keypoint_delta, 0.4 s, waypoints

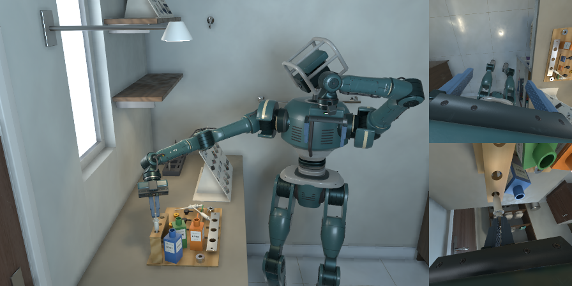R -225 685 1156, 15 70 -69, 98 0 21, 6. L 378 422 1191, 0 100 0, -94 0 35, 110. Base. Camera 1683, 0 34 94, 100 1 0

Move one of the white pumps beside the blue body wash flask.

R500526501505499499495499497 L500500500 B500500500
